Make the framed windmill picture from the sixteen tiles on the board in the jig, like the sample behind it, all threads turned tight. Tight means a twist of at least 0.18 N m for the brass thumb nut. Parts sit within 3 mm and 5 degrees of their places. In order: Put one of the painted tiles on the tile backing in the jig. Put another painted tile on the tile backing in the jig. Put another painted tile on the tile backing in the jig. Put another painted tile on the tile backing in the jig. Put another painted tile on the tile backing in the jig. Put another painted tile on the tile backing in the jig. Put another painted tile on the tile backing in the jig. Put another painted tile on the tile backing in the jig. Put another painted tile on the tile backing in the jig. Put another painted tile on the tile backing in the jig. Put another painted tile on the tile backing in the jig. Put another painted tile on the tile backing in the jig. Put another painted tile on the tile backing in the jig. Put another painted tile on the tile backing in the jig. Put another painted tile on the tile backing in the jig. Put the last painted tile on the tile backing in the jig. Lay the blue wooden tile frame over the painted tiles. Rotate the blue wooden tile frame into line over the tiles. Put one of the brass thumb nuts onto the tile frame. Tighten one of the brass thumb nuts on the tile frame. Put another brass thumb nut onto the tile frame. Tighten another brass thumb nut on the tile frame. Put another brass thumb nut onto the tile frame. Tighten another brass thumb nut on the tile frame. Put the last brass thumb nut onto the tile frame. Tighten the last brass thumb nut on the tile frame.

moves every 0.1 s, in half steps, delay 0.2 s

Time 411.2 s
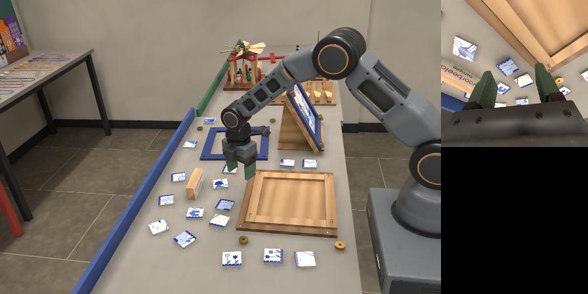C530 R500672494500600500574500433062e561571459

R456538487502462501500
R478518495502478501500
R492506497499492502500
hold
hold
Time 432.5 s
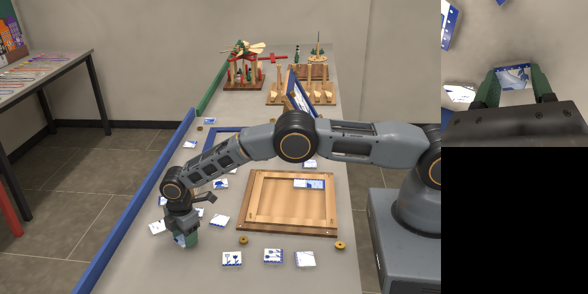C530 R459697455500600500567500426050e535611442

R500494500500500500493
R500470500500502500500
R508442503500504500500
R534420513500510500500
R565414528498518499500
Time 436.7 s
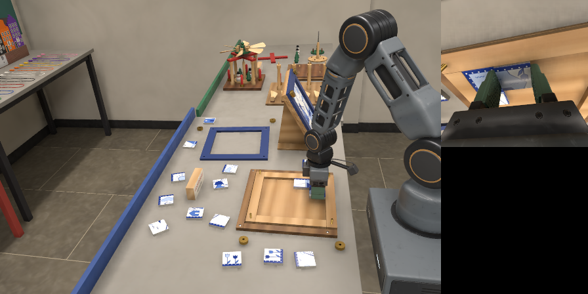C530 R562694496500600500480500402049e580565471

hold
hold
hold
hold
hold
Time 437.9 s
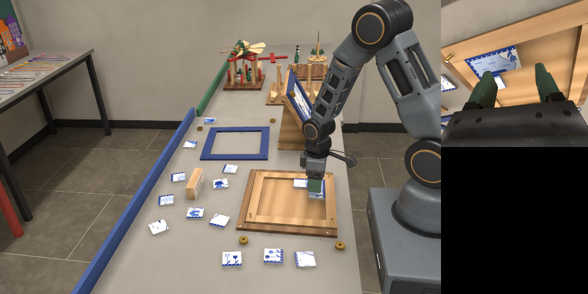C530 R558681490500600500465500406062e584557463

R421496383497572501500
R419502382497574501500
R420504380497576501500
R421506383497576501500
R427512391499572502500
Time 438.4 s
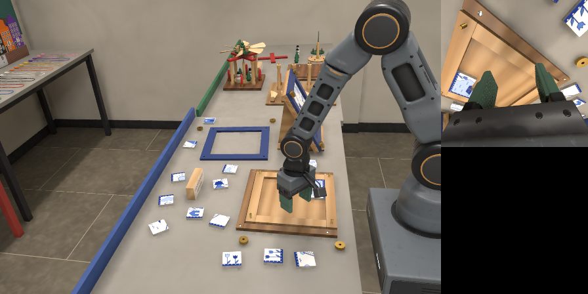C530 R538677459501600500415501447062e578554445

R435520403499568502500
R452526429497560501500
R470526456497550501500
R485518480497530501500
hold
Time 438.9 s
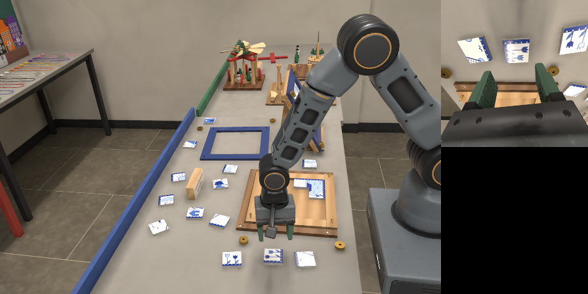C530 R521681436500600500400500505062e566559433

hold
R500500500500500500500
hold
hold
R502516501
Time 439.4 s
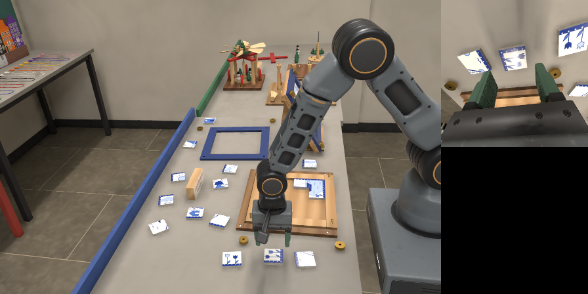C530 R520683434500600500401500514062e564560432

R502534501
R502550501
R502556501
R500548500
R500532500
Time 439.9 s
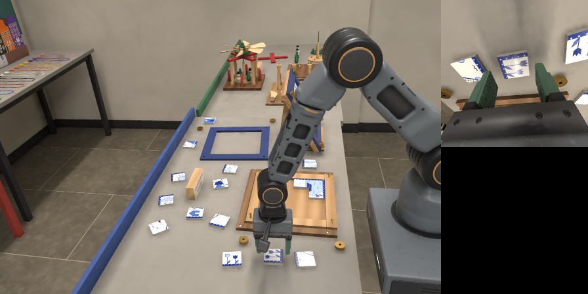C530 R521691434500600500401500514062e559564432

R500514500
hold
R500500500
hold
R500500500500500500493
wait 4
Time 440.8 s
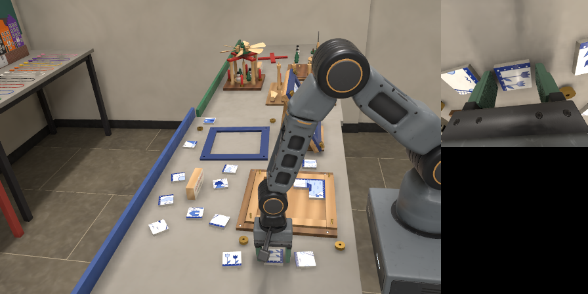C530 R520697434500600500401500514062e554569432

R502500501500500500493
hold
R500500500500500500493
hold
R500500500500500500493
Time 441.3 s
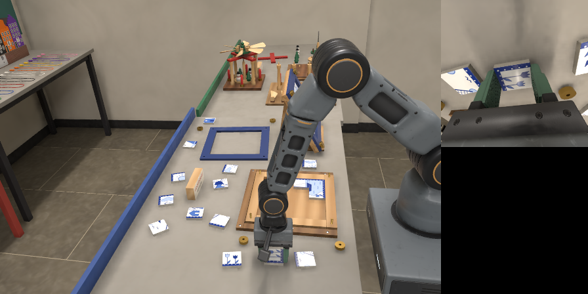C530 R521697434500600500401500514049e554569432

R500496500
R499472502
R504444506
R525420525500502500500
R547414547
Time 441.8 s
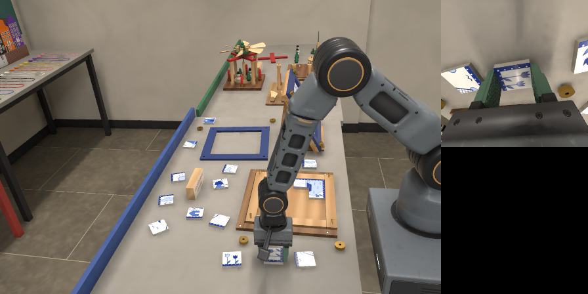C530 R520694434500600500401500514049e556568432

R570438570500504500500
R585468585501504498500
R591490594501504498500
R594504592501504498500
R586514583503504499500
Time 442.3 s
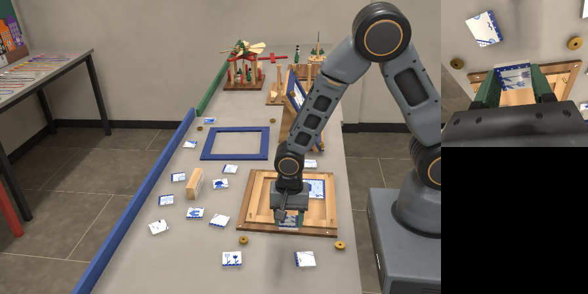C530 R535677448499600500401499517049e575554438

R573522573
R552526553501502498500
R533526534
R516516516500502500500
hold
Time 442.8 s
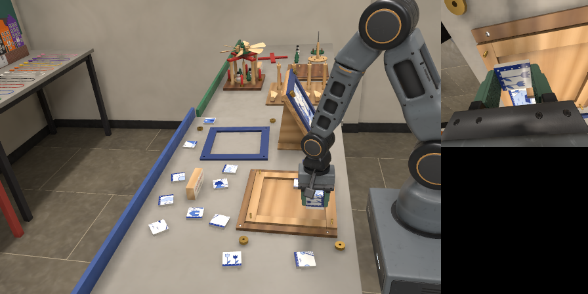C530 R555681468500600499402500520049e582553450

hold
hold
R499518504
R498536506
R498540506
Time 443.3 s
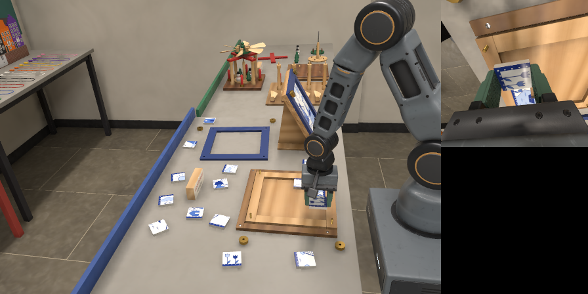C530 R557683470500600500402500521049e581554452

R499536504
R500528500502500501500
R500520500
R503510499
R505504497
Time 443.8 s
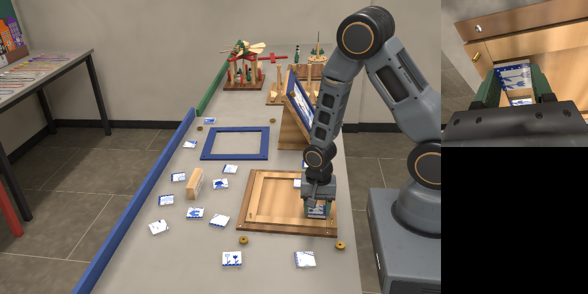C530 R556692471500600500402500521049e574561458

R504500495
R503500492
R500500494
hold
hold
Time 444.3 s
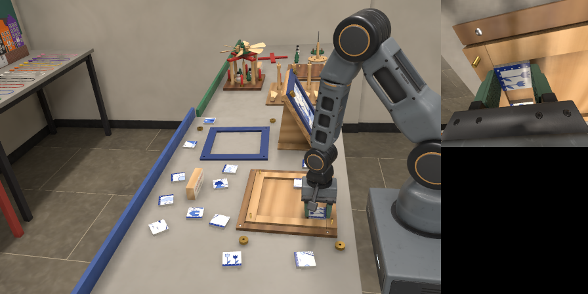C530 R557694471500600500402500521049e573561458

R501500498498500499513
hold
hold
hold
hold
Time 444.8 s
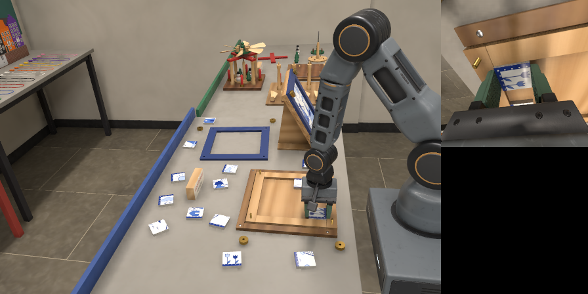C530 R557694470500600500402500521049e573561458

hold
hold
hold
R500496500
R498470499
R491440495502498501500
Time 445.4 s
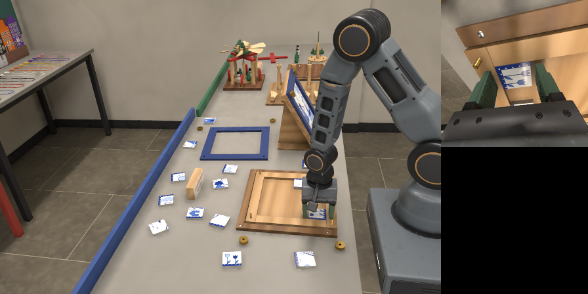C530 R557694470500600499402500521062e573561458

R458426475502496501500
R420432454500494500500
R391456441498492499500
R381480433498492499500
R378496430500492500500
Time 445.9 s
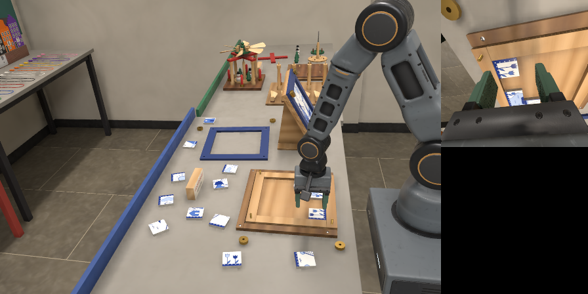C530 R548680465500600500402500518062e580553447

R376500429500490500500
R376504429500490500500
R377508432497492501500
R387514435497492501500
R401520444499492502500
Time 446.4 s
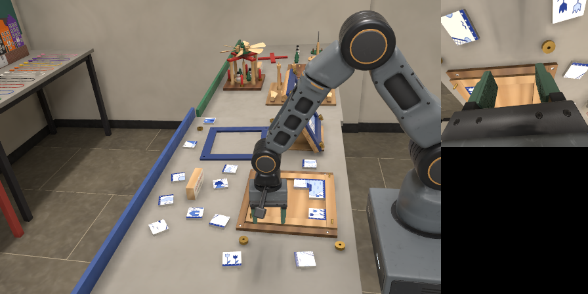C530 R516677447501600501400501510062e566559437

R427526459499492502500
R454528474499494502500
R478518489
hold
hold
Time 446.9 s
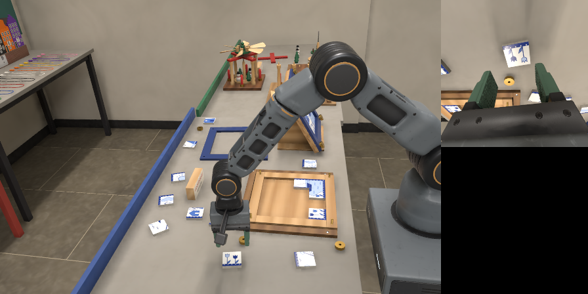C530 R494682434500600500400500503062e552571431

hold
R500518500
R500534500
R499550502
R499558502
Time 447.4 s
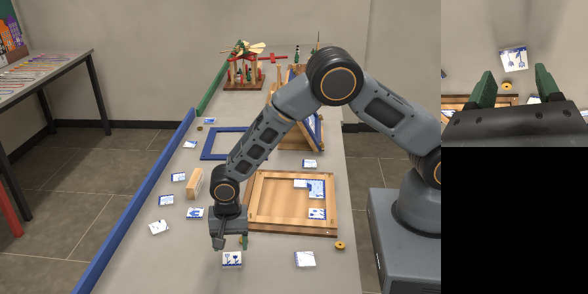C530 R493685433500600500400500503062e551573431

R500550500
R500532500
R500514500
R500504500
hold
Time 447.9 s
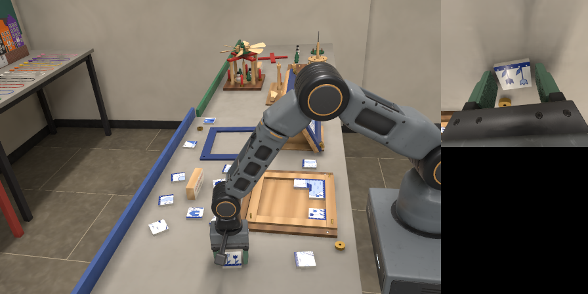C530 R493697434500600500400500503062e546580432

hold
R500500500500500500493
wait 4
R500498500500500500493
hold
R500500500500500500493
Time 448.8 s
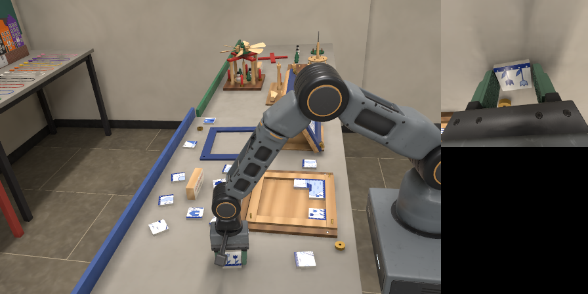C530 R493697434500600500400500503055e545581431

hold
R500500500500500500493
R502484501500498500500
R502456501500496500500
R516428514500486500500
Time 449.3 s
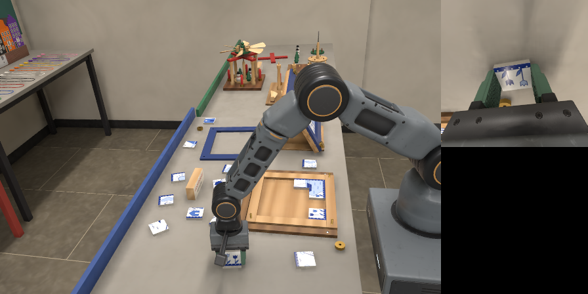C530 R493697434500600500400500503049e545581431

R542412533501472498500
R571424553501458498500
R593454569500452500500
R607480578501446498500
R610494581501442498500
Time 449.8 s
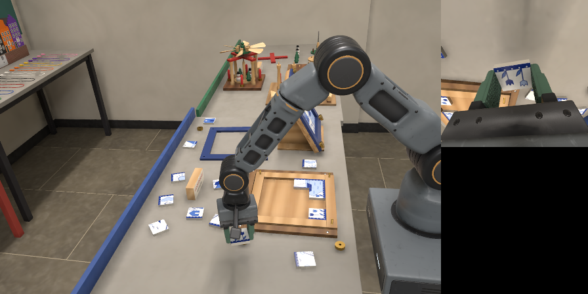C530 R501679440500600500401500483049e557566434

R610500581501440498500
R612502582501440498500
R612502582501440498500
R610504581503440499500
R605510577503442499500
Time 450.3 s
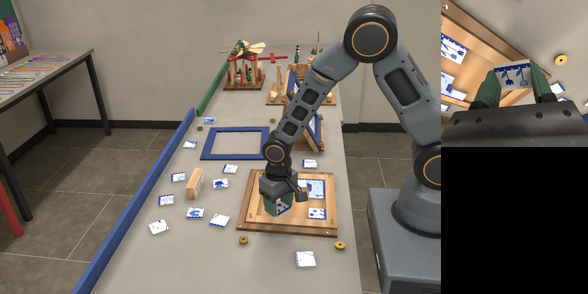C530 R530677461499600499424499435049e573556444

R596518572503444499500
R576524557501450498500
R552528539501456498500
R529522520501468498500
R510510508
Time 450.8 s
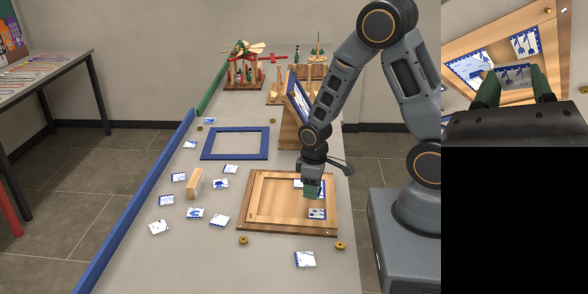C530 R556680480499600499466499406049e583554455

hold
hold
R499510502496500501500
R497520503489500503500
R497528503486500504500
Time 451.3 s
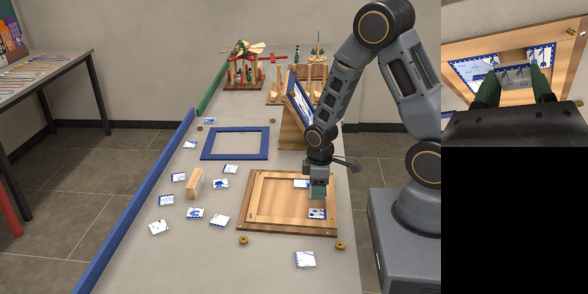C530 R560683483500600500479500402049e583556458

R497532503489500503500
R499528502
R500520500497500501500
R501516498
R500512500
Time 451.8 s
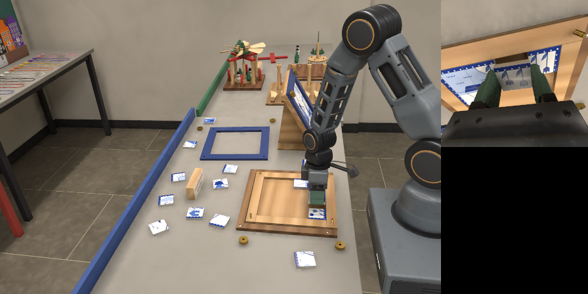C530 R559690483498600491480490403049e579561465

R504506501
R509502503
R508502503507500498500
R502504501511500497500
R499504497512500496500
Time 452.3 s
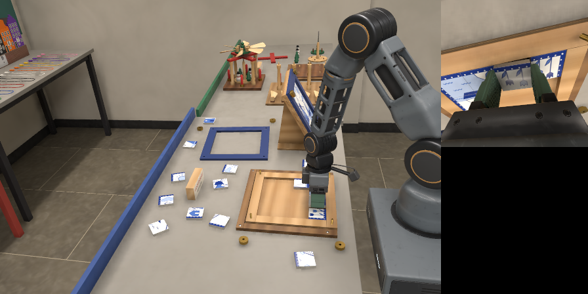C530 R560693483498599490480490403049e579563468

R499504497511500497500
R499502497
hold
R500500500502500501500
hold
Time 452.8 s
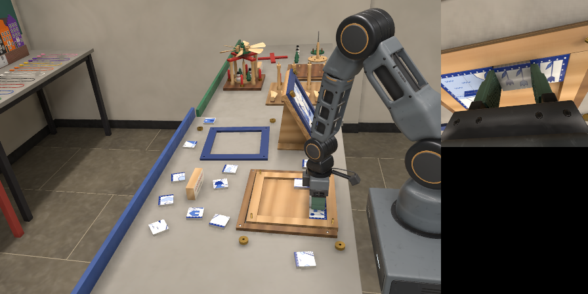C530 R560694483500600499480499402049e577563466

hold
R500500500500500500513
hold
hold
hold
hold
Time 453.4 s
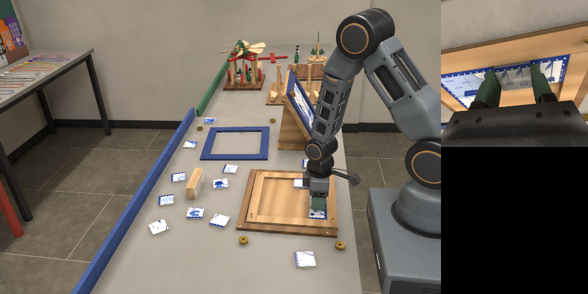C530 R560694483500600500480500402049e577563466

hold
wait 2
R498472499
R491444501
R460428501
R424430500500498500500
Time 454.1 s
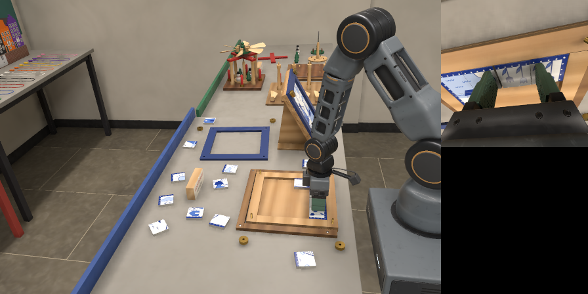C530 R560692483500600500480500402062e578561464

R392450502500496500500
R377476501
R369494501498496499500
R367500500
R370502499500496500500
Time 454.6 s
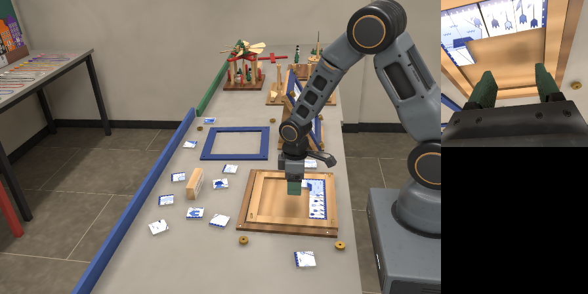C530 R539677483500600500481500402062e577557455

R369502501
R369502501499496502500
R369502501
R371504501499496502500
R371508501
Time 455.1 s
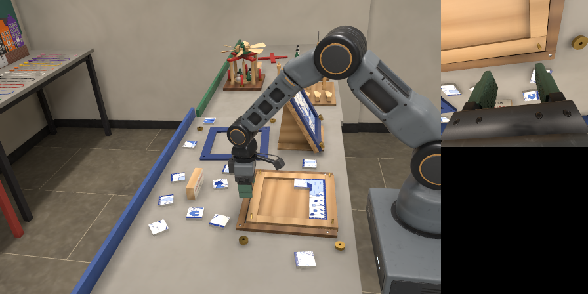C530 R503677483501600500485500401062e559570455

R384516501502498501500
R400524503502498501500
R428528501499496502500
R455526502
R480516502
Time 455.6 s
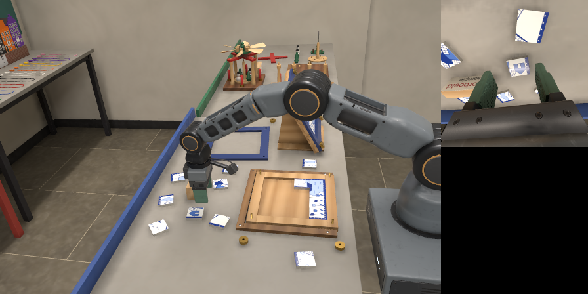C530 R471679483501600500487500401062e543595455

hold
R499502502
hold
hold
R500516500
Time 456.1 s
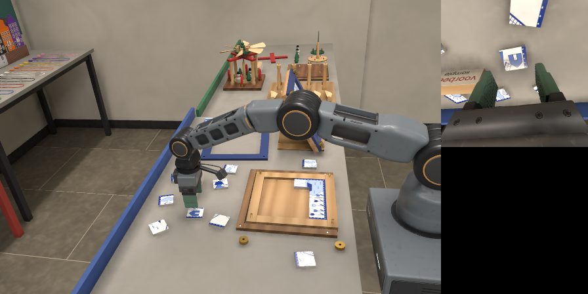C530 R465682483500600500489500401062e540604456

R498534499500498500500
R498552499
R500558500
R501548498
R500532500
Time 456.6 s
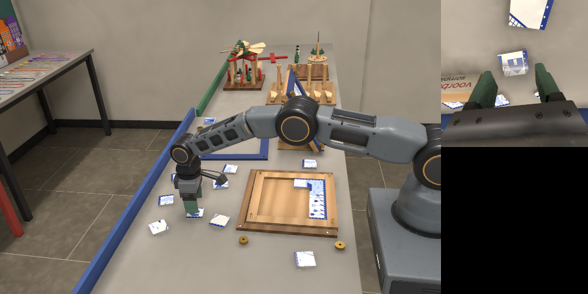C530 R465689483500600500489500401062e539609456

R500514500
hold
hold
hold
hold
